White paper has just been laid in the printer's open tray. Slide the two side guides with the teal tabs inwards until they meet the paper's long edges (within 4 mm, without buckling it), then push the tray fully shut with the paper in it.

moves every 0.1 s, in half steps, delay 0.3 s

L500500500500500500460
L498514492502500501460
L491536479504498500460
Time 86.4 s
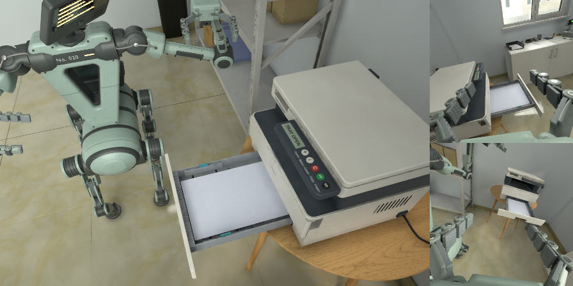C548 R368640392592531523526494404116e273684420 L495602439514522404401495485116e504668524

L491558463506496501460
L496574452508494502460
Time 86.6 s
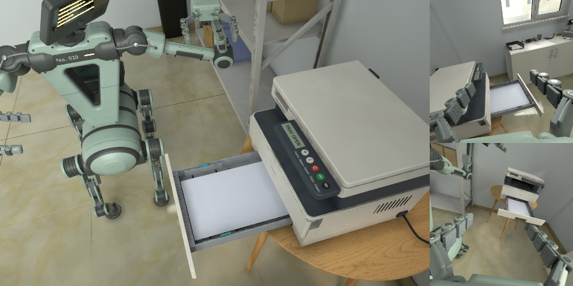C548 R368640392592531523526494404116e273684420 L495603439514522404401495485116e504668524

L504580447510494503460
L508580443511494501460
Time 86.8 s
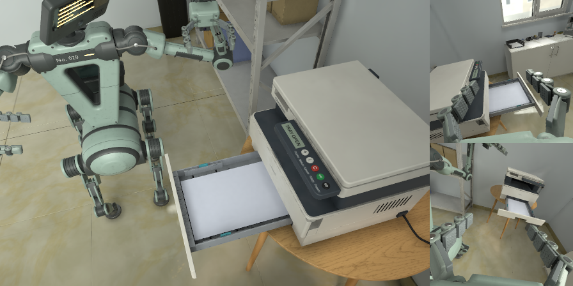C548 R368640392592531523526494404116e273684420 L494608436515525404401495484099e503670524

L510582444512494502460
L506586447516492504460
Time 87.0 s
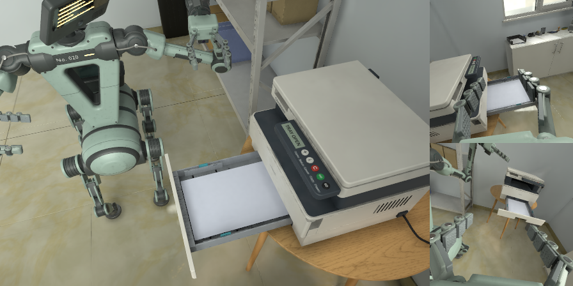C548 R368640392592531523526494404116e273684420 L494614432516527405402495482077e502674524

L502588451519490503467
L496590457519490503500
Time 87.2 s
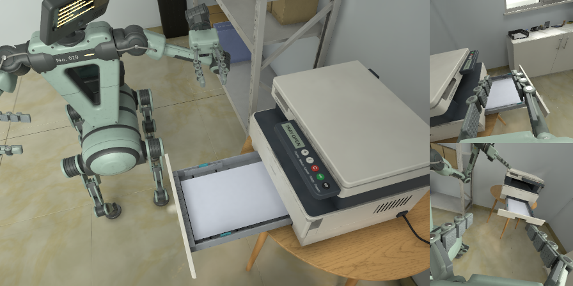C548 R368640392592531523526494404116e273684420 L495626424519532407402495478040e500676525

L492594464518490505500e509474509
L487596470518490505500e510470508
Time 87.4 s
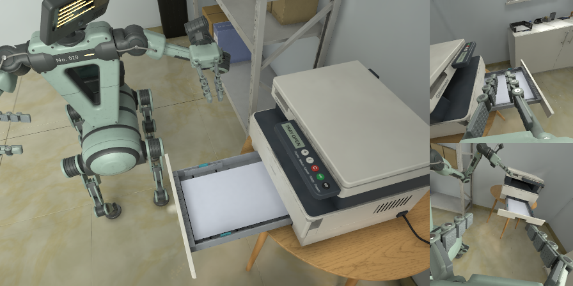C548 R368640392592531523526494404116e273684420 L496635418521539410403495475012e500676525

L479596480519490503500e509472500
L473596487519490503500
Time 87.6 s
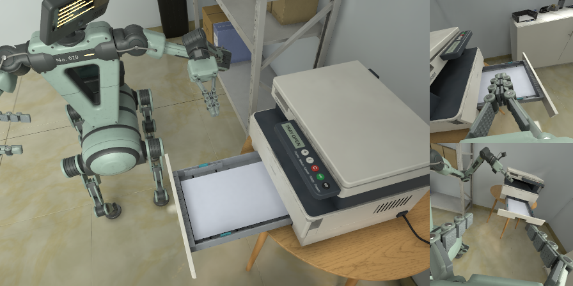C548 R368640392592531523526494404116e273684420 L495645413524545414404496471000e501674526

L469594494518490505500
L468592501516490504500
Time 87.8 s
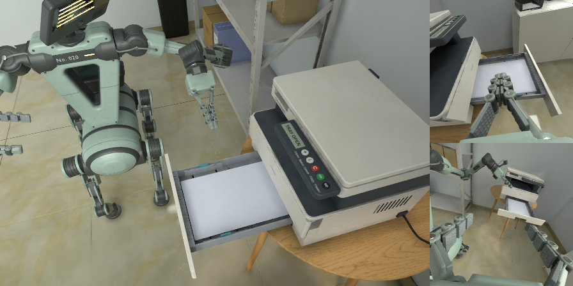C548 R368640392592531523526494404116e273684420 L493656410527551418406496467000e502671527

L469580506516492504500
L476558507514494503500
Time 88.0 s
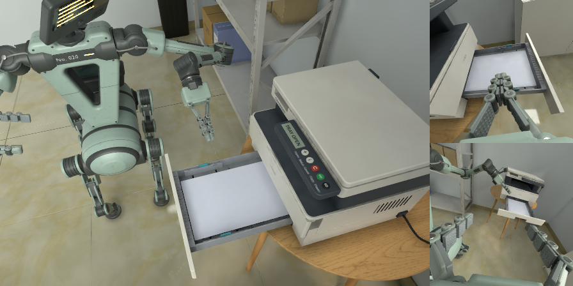C548 R368640392592531523526494404116e273684420 L490667409529557423407498463000e503668527

L483538507510496503500
L489522503
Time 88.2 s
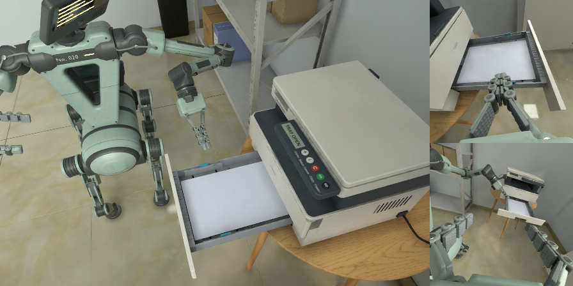C548 R368640392592531523526494404116e273684420 L487675409531561427408498460000e504668525

L495512502
hold
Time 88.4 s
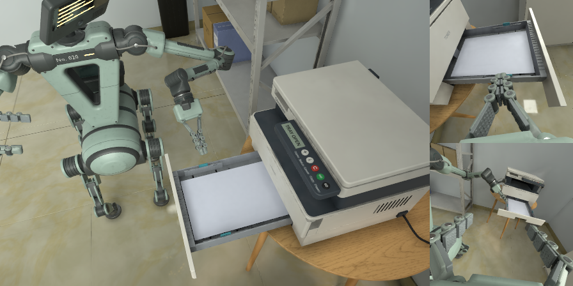C548 R368640392592531523526494404116e273684420 L484683410532566432410500457000e503670522

hold
hold
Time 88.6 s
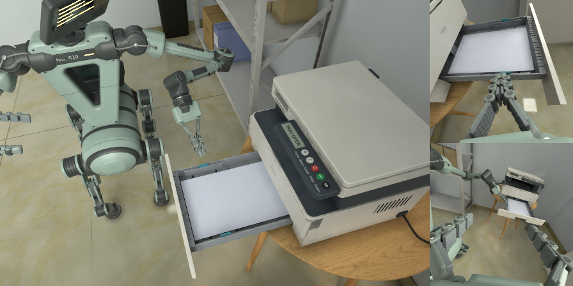C548 R368640392592531523526494404116e273684420 L483685410532567433410500456000e503671522

hold
L503506490501500498500
L503512481
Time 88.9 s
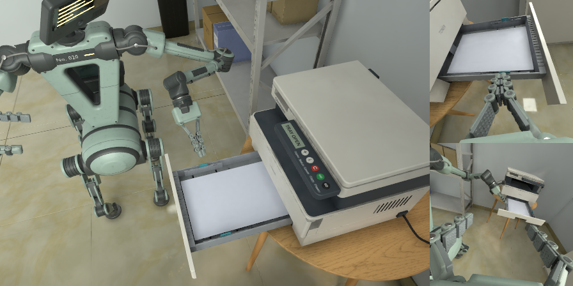C548 R368640392592531523526494404116e273684420 L483685410532567433410500457000e503672522

L505510478
L504506480
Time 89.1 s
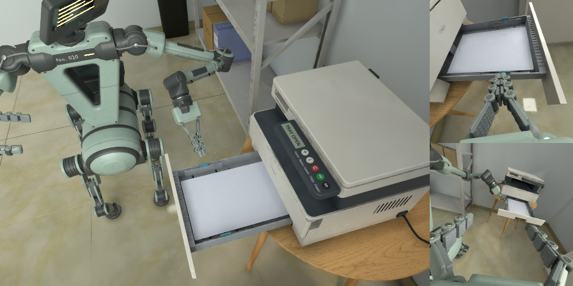C548 R368640392592531523526494404116e273684420 L483685410532567433410500457000e503671522

L504502480
L504500480
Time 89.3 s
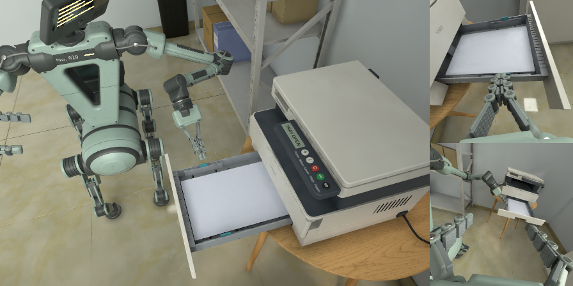C548 R368640392592531523526494404116e273684420 L484687407533567433410501457000e502673520

L504500484
L505500487
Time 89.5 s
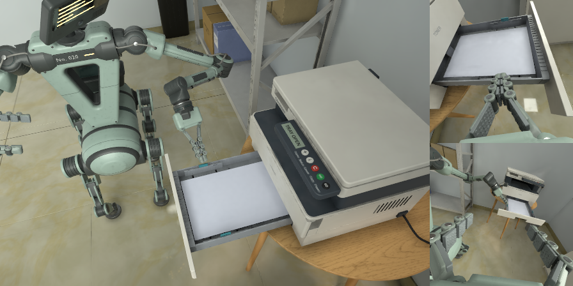C548 R368640392592531523526494404116e273684420 L484687405533567433410501457000e502675517

L505500487
L504502489
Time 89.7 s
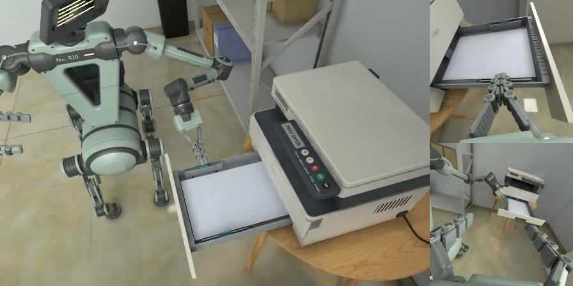C548 R368640392592531523526494404116e273684420 L485687403533567433410501457000e501676515

L502502492
hold
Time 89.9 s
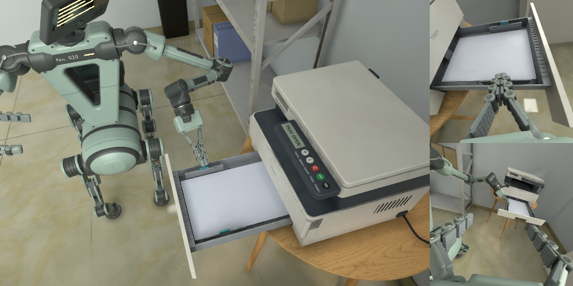C548 R368640392592531523526494404116e273684420 L485687402533567433410501457000e501677514

hold
hold
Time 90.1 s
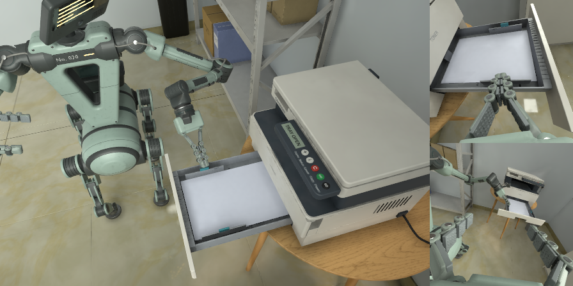C548 R368640392592531523526494404116e273684420 L485687401533567433410501457000e501678512

hold
L492480498500494500500
L479460493500490500500
L460458473500482500500
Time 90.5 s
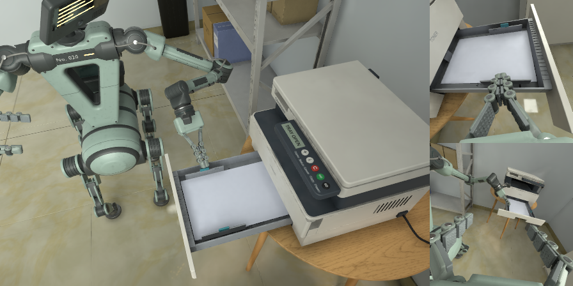C548 R368640392592531523526494404116e273684420 L485687400533567433410501457000e501678512

L445470454500474500500e475508363
L438482439500470500500e472480355
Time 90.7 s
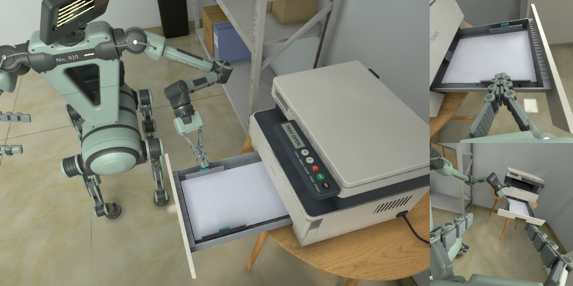C548 R369640392592531523526494404116e273684420 L485685400534567434411500455000e500679510

L436490433500470500500e467466364
L433496431499472502500e459458375
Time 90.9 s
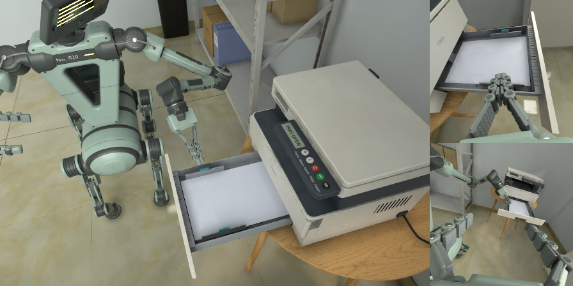C548 R368640392592531523526494404116e273684420 L481681398538567436414500449000e498681499

L434498434499472502500e455452386
L437500436500472500500e452444396
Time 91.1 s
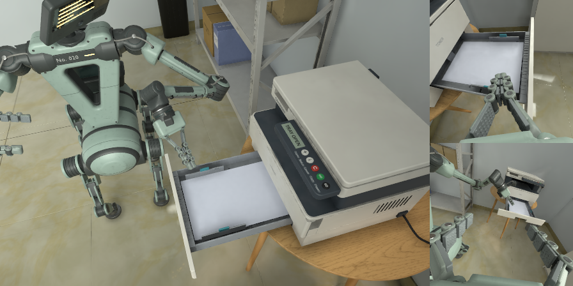C548 R369640392592531523526494404116e273684420 L474678391545567441420501440000e495679483

L443506437500474500500e455434412
L463520450499480502500e465446440
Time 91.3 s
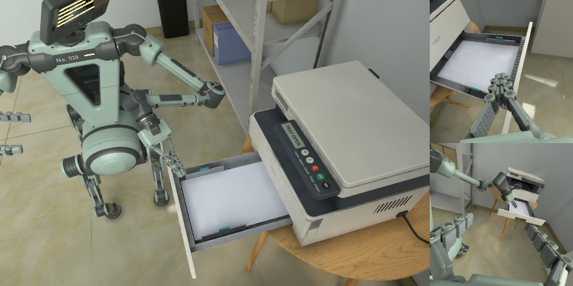C548 R369640392592531523526494404116e273684420 L468678386550567445426501433000e490675469

L485534465499484502500e479470468
L502546476499490502500e493482487
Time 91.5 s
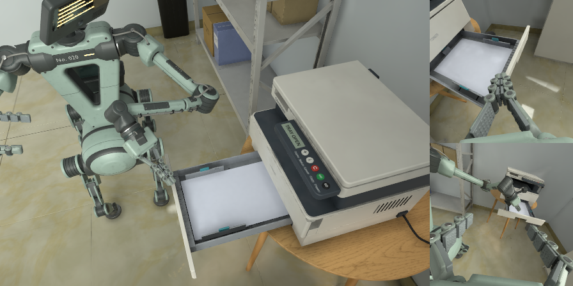C548 R368640392592531523526494404116e273684420 L459678376558567453436501423000e484668456

L511550483499492502500e502482496
L515548490499494502500e506482501
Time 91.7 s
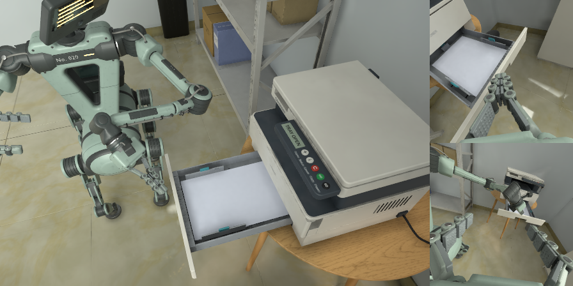C548 R368640392592531523526494404116e273684420 L455680371562567458443501418000e480662449

L514538492499496502500e504486500
L507522495e504494502
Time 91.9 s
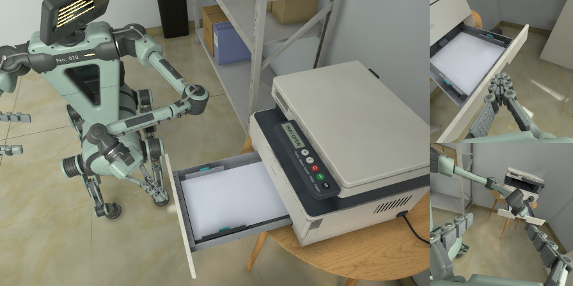C548 R368640392592531523526494404116e273684420 L454685367564566461448501415000e478660447

hold
L499502502
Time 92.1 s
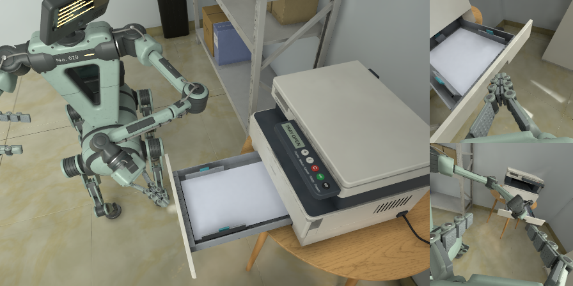C548 R368640392592531523526494404116e273684420 L456690366565566463450500413000e479657446

hold
L500500500
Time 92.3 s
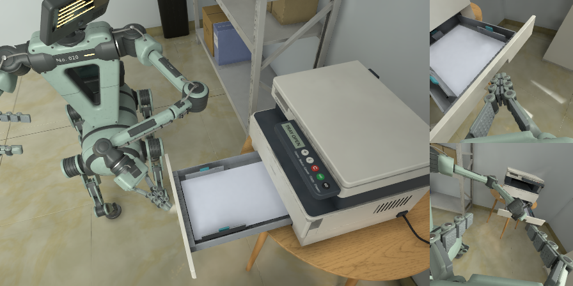C548 R368640392592531523526494404116e273684420 L457693365565567464451500413000e479657446

hold
L508498502500498500500e507490504
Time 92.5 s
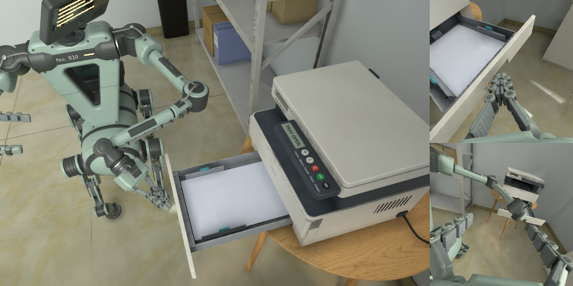C548 R368640392592530523526494404116e273684420 L457693366565567463451500413000e479657447

L519498506e514478508
L535498510500498500500e524466515
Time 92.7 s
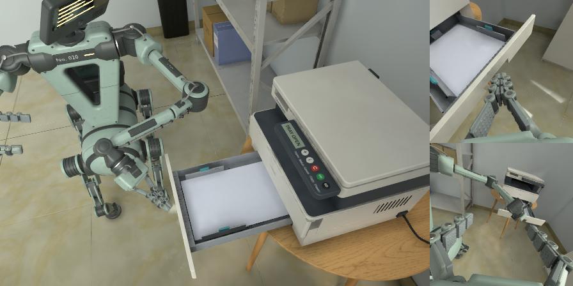C548 R368640392592530523526494404116e273684420 L457693366565567463451500413000e479657447

L550498513500496500500e530456521
L572498519501492498500e537452532
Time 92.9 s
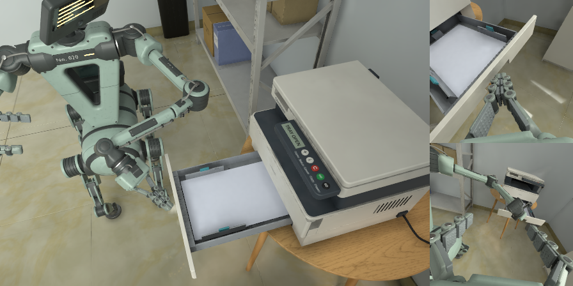C548 R368640392592530523526494404116e273684420 L458693366565567464451500413000e480656447

L590500524499490497500e542466544
L604500527499488497500
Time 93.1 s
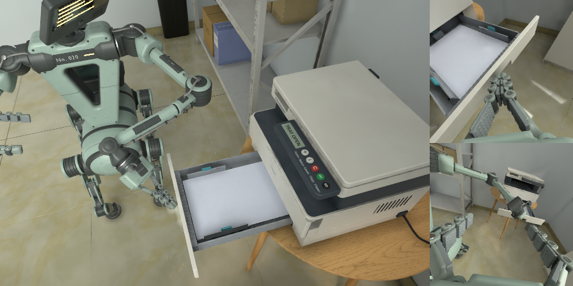C548 R368640392592530523526494404116e273684420 L462693367565567464452500412000e482652448

L607500529499488497500
L609500530500488496500
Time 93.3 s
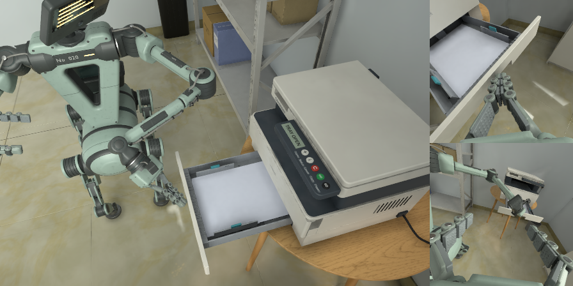C548 R368640392592530523526494404116e273684420 L471693369567566466455500411000e486647452

L609500530498488495500
L609500530498488495500
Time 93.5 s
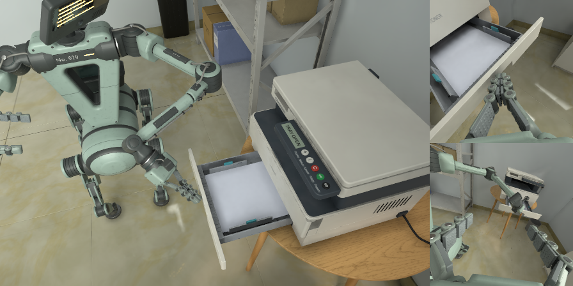C548 R368640392592530523526494404116e273684420 L482693372568566468458500409000e491645457

L609500530500486496500
L605500528499488497500
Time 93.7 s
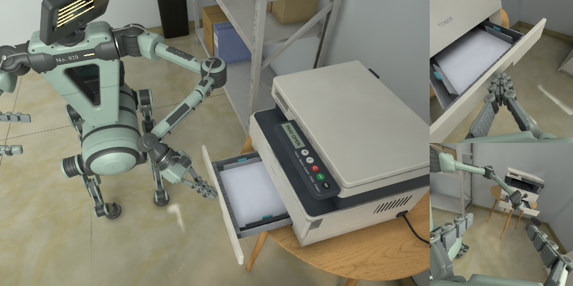C548 R368640392592530523526494404116e273684420 L493693375571565471462500408000e495645463

L597500526499490497500e519494540
L582502525500490496500e512490527
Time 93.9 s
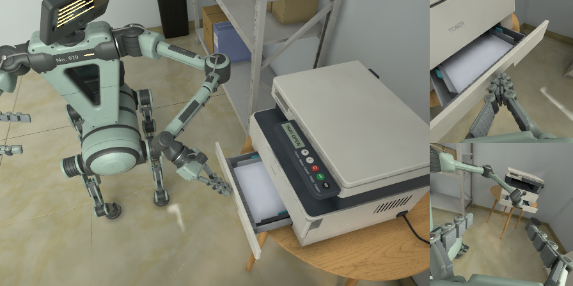C548 R368640392592530523526494404116e273684420 L502693377572564473465500406000e498645469

L561500517499492497500e507500520
L543500512501494498500e505498512
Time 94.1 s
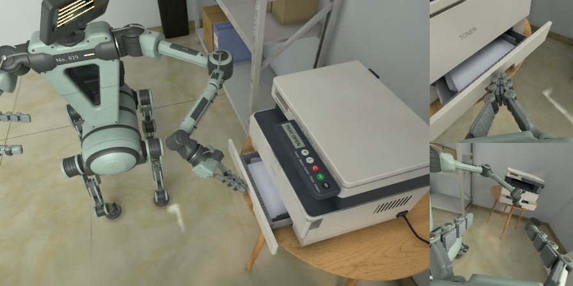C548 R368640392592530523526494404116e273684420 L514693380574563476469500405000e501646474

L531500510e504496509
L523500508501498498500e502504508
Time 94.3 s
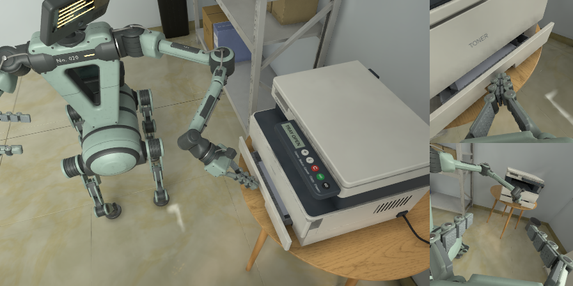C548 R368640392592530523526494404116e273684420 L524693383575562479473500404000e502644477

L521500507498498499500e502504508
L518500505498498499500e502502505
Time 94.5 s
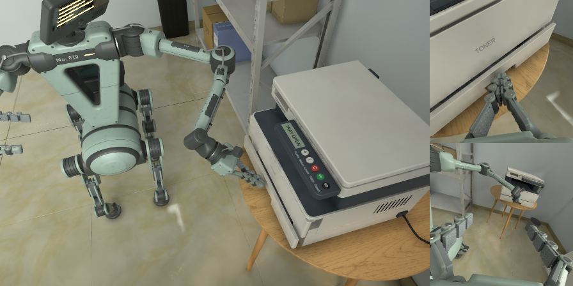C548 R368640392592531523526494404116e273684420 L529693384576562480474500403000e503644478

Le500504500
hold
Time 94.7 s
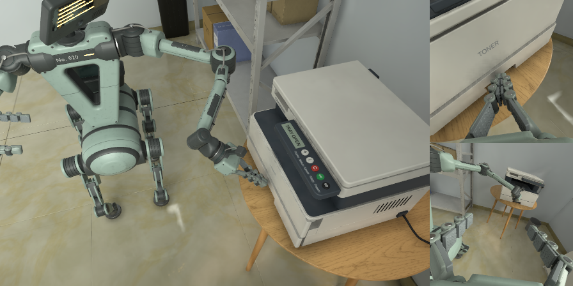C548 R368640392592530523526494404116e273684420 L530693385576562480475501403000e503645479

hold
hold
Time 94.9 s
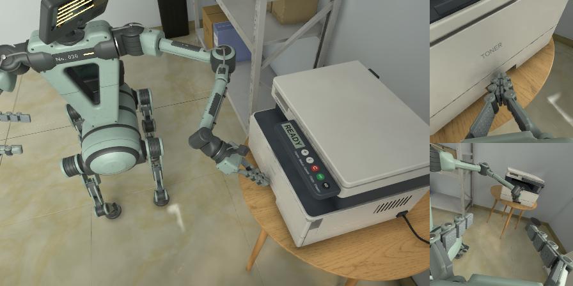C548 R368640392592530523526494404116e273683421 L532692385577561480475500403000e504645480

L478492499500500500540
L450482500500500500540
L431474497500500500540
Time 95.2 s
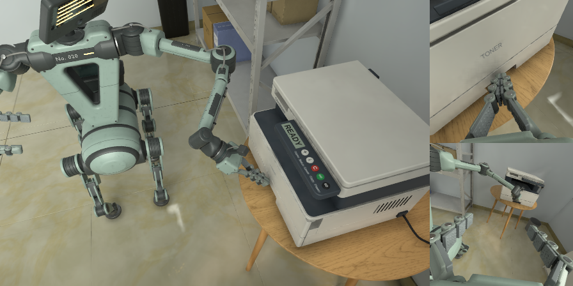C548 R368640392592530523526494404116e273683421 L532692385577561480475500403000e503645480

L427472496500500500540
L425472495500500500540
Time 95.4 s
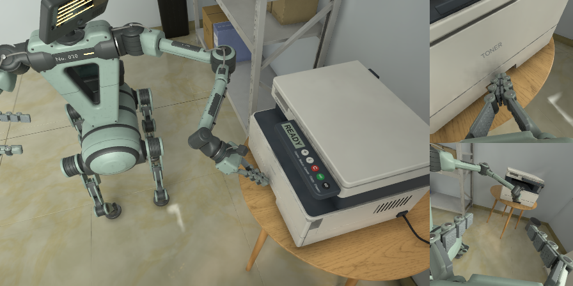C548 R369640392592531523526494404116e273683421 L530692386577561481475500403000e503645480

L428472497500498500540
L438478496500498500540
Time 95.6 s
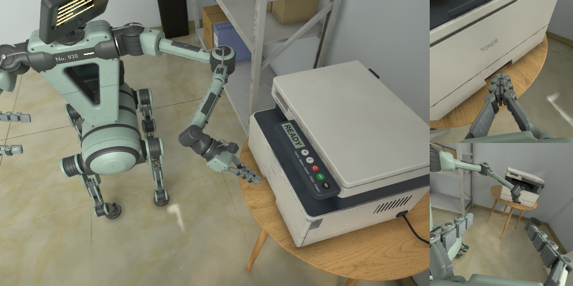C548 R368640392592531523526494404116e273683421 L523689386577561481475500403000e503644478

L455484498502500501540
L476490498502500501540
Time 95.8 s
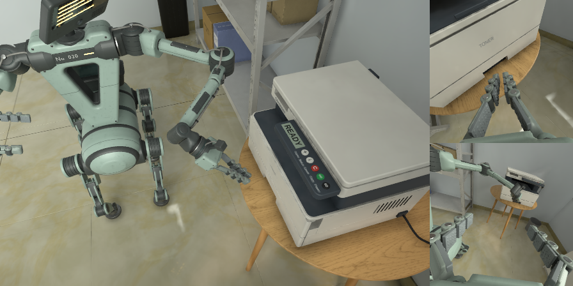C548 R368640392592531523526494404116e273683421 L515686385577561480475500403015e502644475

L492496498500500500540
L500500500500500500540
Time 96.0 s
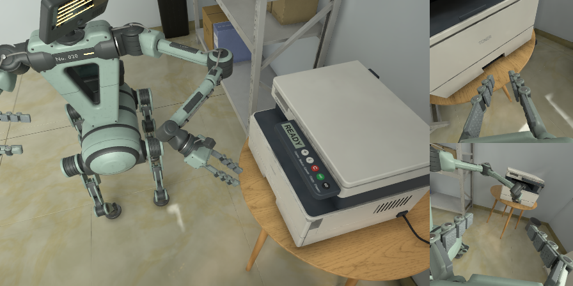C548 R368640392592530523526494404116e273683421 L508683385577561481476500403043e500643472

L500502500500500500531
hold
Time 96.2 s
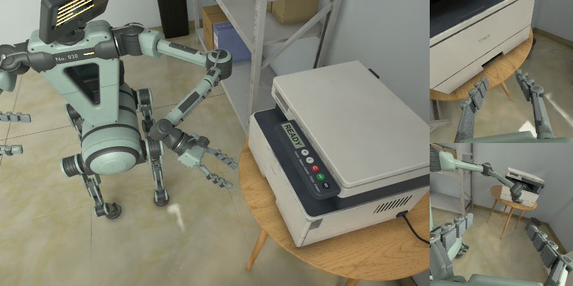C548 R368640392592530523526494404116e273683421 L505682385577561481476500403064e500643471

hold
hold
